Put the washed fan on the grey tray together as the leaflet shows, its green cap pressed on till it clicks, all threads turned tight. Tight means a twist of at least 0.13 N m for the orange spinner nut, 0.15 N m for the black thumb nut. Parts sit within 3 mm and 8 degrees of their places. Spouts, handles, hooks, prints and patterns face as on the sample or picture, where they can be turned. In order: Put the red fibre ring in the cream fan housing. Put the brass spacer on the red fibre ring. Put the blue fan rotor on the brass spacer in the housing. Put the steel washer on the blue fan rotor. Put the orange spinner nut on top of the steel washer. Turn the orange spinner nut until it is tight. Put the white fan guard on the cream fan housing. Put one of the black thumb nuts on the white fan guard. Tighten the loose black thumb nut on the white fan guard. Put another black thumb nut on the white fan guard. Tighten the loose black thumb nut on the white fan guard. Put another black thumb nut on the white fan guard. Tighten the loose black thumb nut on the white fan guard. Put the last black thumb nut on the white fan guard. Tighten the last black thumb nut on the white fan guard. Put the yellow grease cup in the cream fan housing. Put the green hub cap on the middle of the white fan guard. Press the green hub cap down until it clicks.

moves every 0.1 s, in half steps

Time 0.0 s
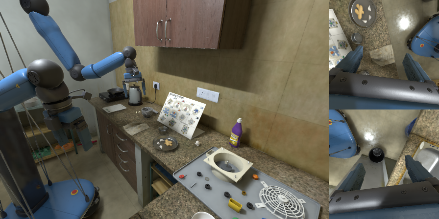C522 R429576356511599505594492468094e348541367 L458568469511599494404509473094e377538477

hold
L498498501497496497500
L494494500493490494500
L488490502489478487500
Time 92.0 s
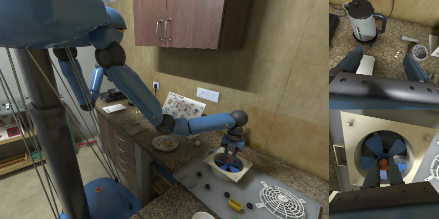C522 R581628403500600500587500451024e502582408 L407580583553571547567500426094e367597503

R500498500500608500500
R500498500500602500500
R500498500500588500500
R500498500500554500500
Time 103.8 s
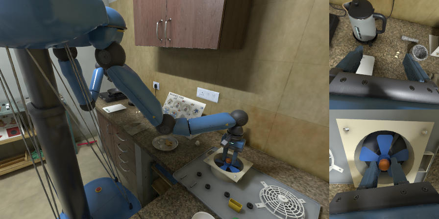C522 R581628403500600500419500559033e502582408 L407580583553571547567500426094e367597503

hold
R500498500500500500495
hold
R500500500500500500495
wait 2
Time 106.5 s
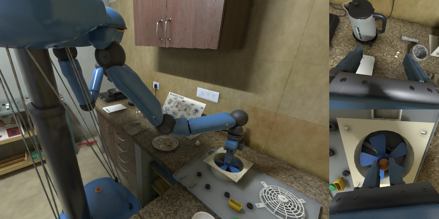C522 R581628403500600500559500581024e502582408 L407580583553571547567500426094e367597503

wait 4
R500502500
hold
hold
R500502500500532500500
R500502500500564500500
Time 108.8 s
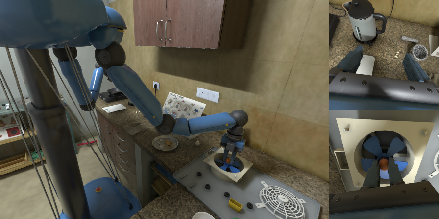C522 R581628403500600500581500441023e502582408 L407580583553571547567500426094e367597503

R500500500500528500500
R500500500500558500500
R498500499500574500504
R498500499500580500504
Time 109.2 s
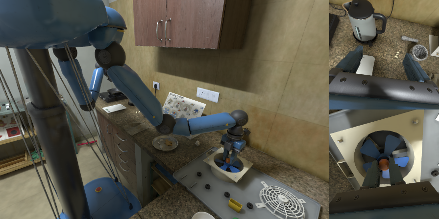C522 R581628403500600500556500417025e502582408 L407580583553571547567500426094e367597503

R500500500500578500500
R500500500500568500500
R500500500500542500500
hold
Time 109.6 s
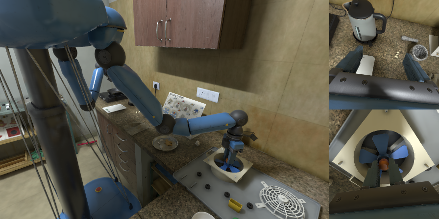C522 R581628403500600500513500401024e502582408 L407580583553571547567500426094e367597503

hold
R500500500500502500504
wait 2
R500500500500502500510
hold
R500498500
hold
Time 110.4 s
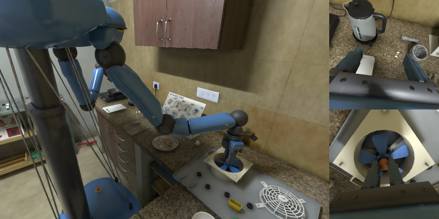C522 R581628403500600500512500401029e502582408 L407580583553571547567500426094e367597503

hold
hold
R500500500500486500500
R500500500500462500500
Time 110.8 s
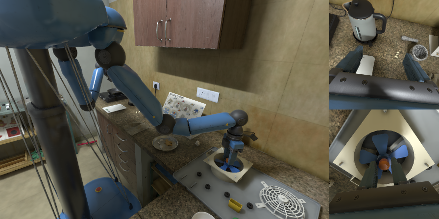C522 R581628403500600500516500401033e502582408 L407580583553571547567500426094e367597503

R500500500500444500500
R500500500500436500500
R500498500500436500500
R500498500500438500500
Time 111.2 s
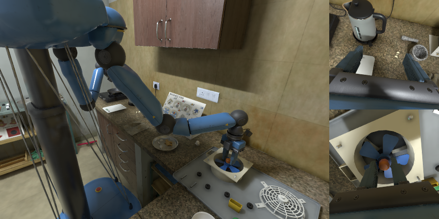C522 R581628403500600500558500418033e502582408 L407580583553571547567500426094e367597503

R500500500500454500500
R500500500500478500500
hold
hold
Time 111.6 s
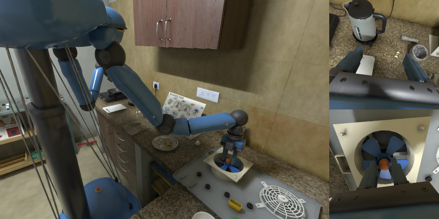C522 R581628403500600500574500433033e502582408 L407580583553571547567500426094e367597503

R498500499500502500495
hold
R500500500500500500495
hold
R500498500500500500495
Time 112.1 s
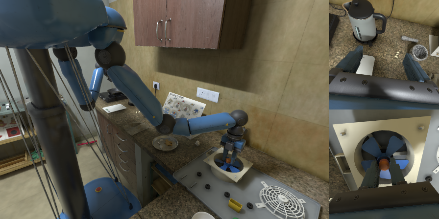C522 R581628403500600500574500432028e502582408 L407580583553571547567500426094e367597503

hold
R500500500501500498495
R500500500501500498495
R500500500500500500495
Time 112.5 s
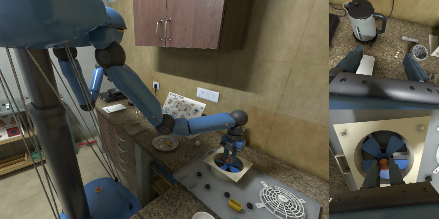C522 R581628403500600500574500432024e502582408 L407580583553571547567500426094e367597503

hold
R500500500500512500495
R500500500500532500500
R498500499500546500500
R498500499500552500500
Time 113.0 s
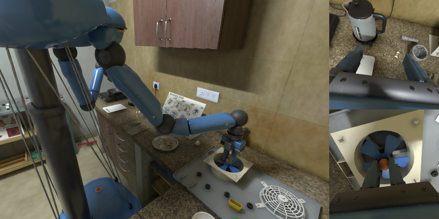C522 R581628403500600500559500419025e502582408 L407580583553571547567500426094e367597503

R500500500500542500500
R500500500500522500500
R500500500500506500500
hold
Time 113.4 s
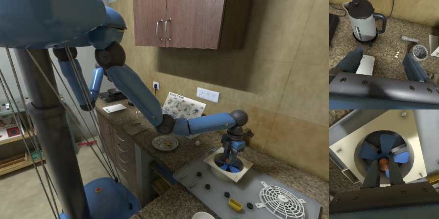C522 R581628403500600500543500410024e502582408 L407580583553571547567500426094e367597503

hold
R500500500500500500510
R500500500500500500509
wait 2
R500490500
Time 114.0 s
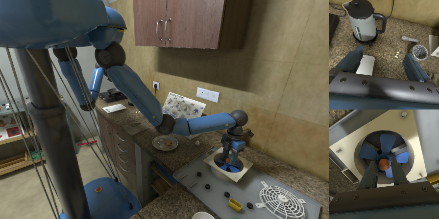C522 R581628403500600500543500410033e502582408 L407580583553571547567500426094e367597503

R500476500
R502466497
R507464490500504497500
R522470477499510492511
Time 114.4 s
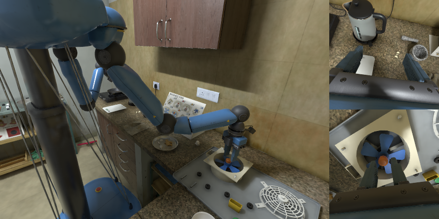C522 R582622402501600500542499409033e503581407 L407580583553571547567500426094e367597503

R541482456498516486500
R559486439500522480500
R570486427499528474500
R576484422502530471500
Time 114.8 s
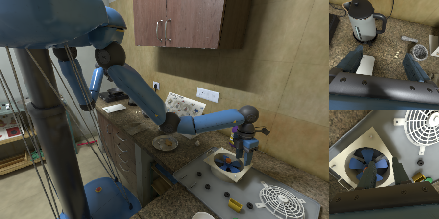C522 R594618390515599498526494404044e507577402 L407580583553571547567500426094e367597503

R576484419503530470500
R576482419505530471500
R579482419505530471500
R576484422506528472500
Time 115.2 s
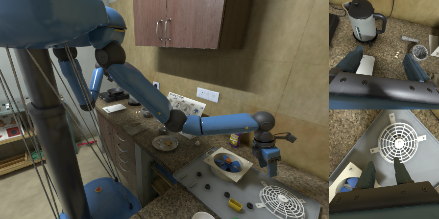C522 R611614372535593495502494400044e513569394 L407580583553571547567500426094e367597503

R569486429508526473500
R552492444505520476500
R531500466504512485500
R515504484502506491500
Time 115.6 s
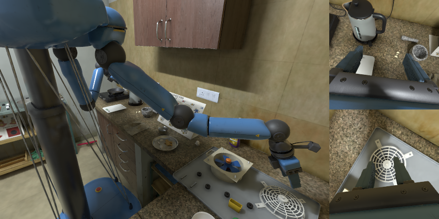C522 R622613360548587493487500401044e517562388 L407580583553571547567500426094e367597503

R506502495
hold
hold
hold
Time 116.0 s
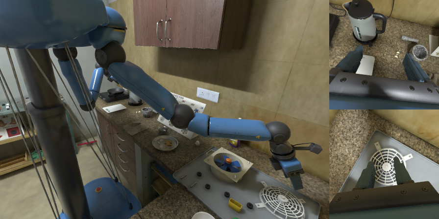C522 R623613359550586493486500401044e517562388 L407580583553571547567500426094e367597503

R500504500 L500504500
R500518500e500516500 L500516500e500516500
R500534500e500534500 L500534500e500534500
R500546500e500542500 L500546500e498544499
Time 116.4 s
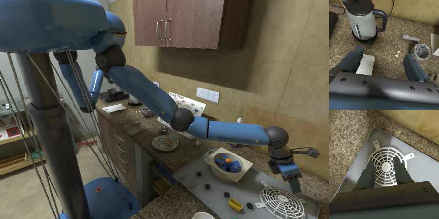C522 R623619359550586493486500401044e517565388 L407585583553571547567500426094e367601502

R500546500e500540500 L500546500e500542497
R500540500e500540500 L500540500e500540500
R498526499e500538500 L498528499e501536508
R498510499
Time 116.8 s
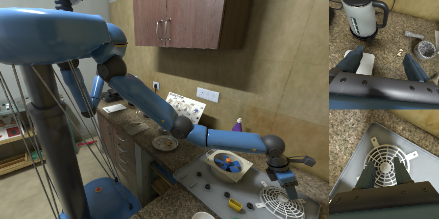C522 R623626359550586493486500401044e517574388 L408593583553571547567500426094e367610502

hold
R500498500 L499498502
hold
hold
R502512501
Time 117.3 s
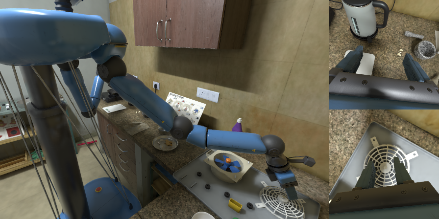C522 R623627359550586493486500401044e517575388 L407593583553571547567500426094e367610503

R503524502500500503500
R500530503
R500530500500500500500
R497530500
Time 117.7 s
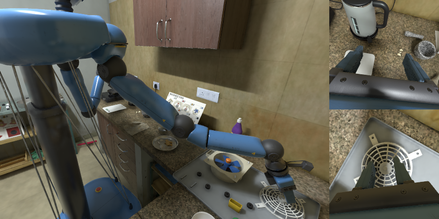C522 R623633360549587493486500401044e519573388 L407593583553571547567500426094e367610503

R500522500
R500514500 L500500500
R500504500
hold
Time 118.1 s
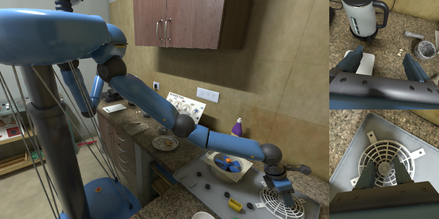C522 R623636360549587493486500401044e519572388 L407593583553571547567500426094e367610502

R498498499500500500480
hold
R500500500
hold
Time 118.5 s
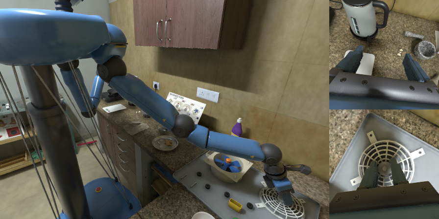C522 R623636359549587493486500401031e519573388 L407593583553571547567500426094e367610502

hold
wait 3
R500486500
R500468500
R498444503500498500500
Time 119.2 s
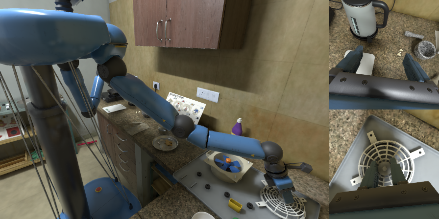C522 R623633360549587493486500401031e518573388 L407593583553571547567500426094e367610502

R492426507499494502500
R482426521498482503500
R468440536498468506500
R451462555496452509500
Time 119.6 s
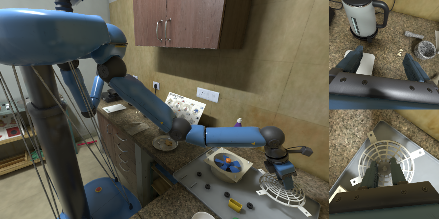C522 R619618364548588498499498400031e516578389 L407593583553571547567500426094e367610502

R439476571496438509500
R430484580497432508500
R426486585499428504500
R426488585502426501500
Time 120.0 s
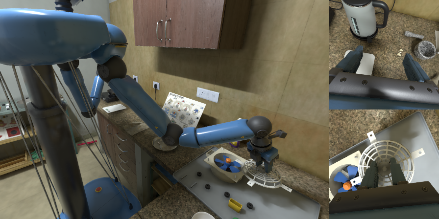C522 R604614381540590517546496412031e509587392 L407593583553571547567500426094e367610502

R426488585502426497500
R427490583505428494500
R429494577506432492500
R441506565508442496500
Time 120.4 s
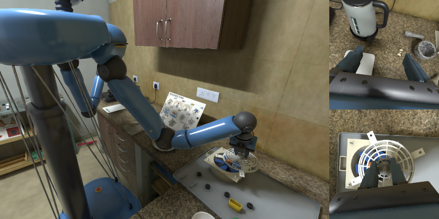C522 R589612398529588537585494447031e501593396 L407593583553571547567500426094e367610502

R454518551509456502500
R474526528508474506500
R487524510504488508500
R496514502
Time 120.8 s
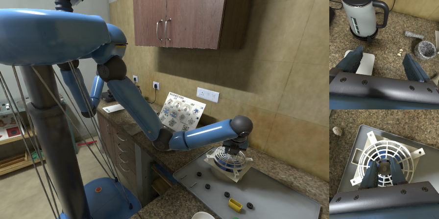C522 R582616405517587547594500467031e500595397 L407593583553571547567500426094e367610502

R499504502502498501500
hold
hold
R501502498
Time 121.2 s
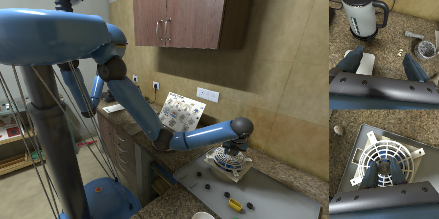C522 R582617405516586548595500468031e500595397 L407593583553571547567500426094e367610502

R501508498
R501510498
R500508500
hold
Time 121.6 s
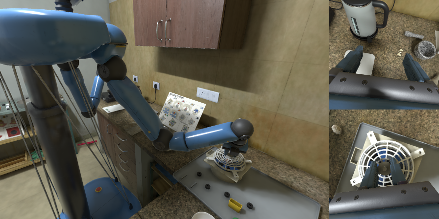C522 R582619405516586548595500468031e500595397 L407593583553571547567500426094e367610502

hold
hold
R498508499
R498516499
hold
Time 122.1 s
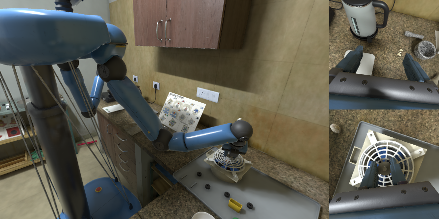C522 R582621405516586548595500468031e499595397 L407593583553571547567500426094e367610502

R500502500
hold
hold
R500500500500500500510
R500500500500500500509
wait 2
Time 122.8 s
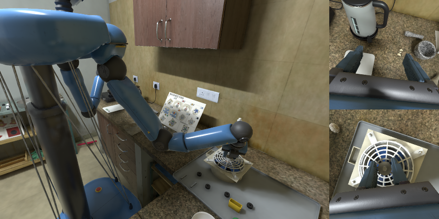C522 R582621405516586548595500468035e499595397 L407593583553571547567500426094e367610502

hold
hold
R500492500
R500478500500502497500
